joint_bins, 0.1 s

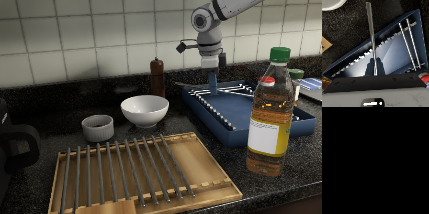R joints -31 51 66 -10 66 -25, 656 313 1005, 4 -17 -99, 87 -49 12, 7. Torso joints 569. Base. Camera -90 693 1294, 89 -24 -39, -28 -96 -3

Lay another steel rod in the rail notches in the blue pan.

134 133 118 122 129 102 0 128 128 128 128
